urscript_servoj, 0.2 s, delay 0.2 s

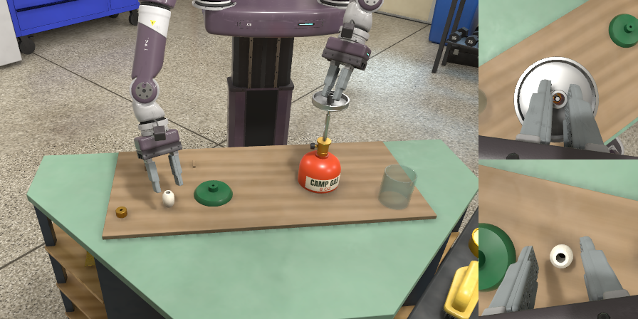R joints 25 58 38 58 -115 -21 -109, 545 -336 80, 38 18 -91, 41 -91 0, 45. L joints -9 19 33 103 93 16 56, 480 57 271, 36 -34 -87, -68 -73 1, 17. Torso joints 935. Base. Camera 1385 -281 711, -82 11 -56, 12 99 3
servoj([0.4369, 1.0120, 0.6619, 1.0131, -2.0143, -0.3627, -1.9085]) # right
rq_move(133) # right
servoj([-0.1608, 0.3361, 0.5787, 1.8037, 1.6309, 0.2850, 0.9826]) # left
rq_move(209) # left
set_torso([0.935])
set_base([0.000, 0.000, 0.0000])

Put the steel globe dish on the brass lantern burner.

servoj([0.4366, 1.0142, 0.6595, 1.0130, -2.0163, -0.3633, -1.9064]) # right
servoj([-0.1606, 0.3435, 0.8644, 1.5779, 1.8608, 0.2966, 0.7425]) # left
rq_move(255) # left
set_base([0.000, 0.000, -0.0002])
